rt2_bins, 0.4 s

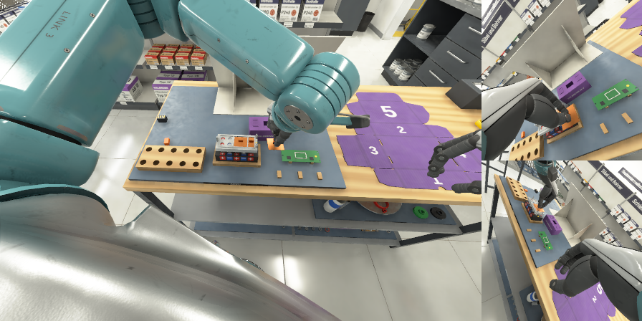R 444 -227 210, 0 0 -100, 57 82 0, 22, tips 15 28 124, 23 65 125, 6 65 125. L 428 88 160, 0 0 -100, -80 -59 0, 0, tips 15 -41 125, 16 -54 126, 7 -44 67. Base. Camera 137 33 478, 50 27 -82, 47 -88 0

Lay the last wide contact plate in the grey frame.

0 128 128 128 128 128 128 197 128 128 128 128 128 128 128 128 128 128 128 128 128 128 128 255 128 128 128 128 128 128 128 128 128 129 127 170
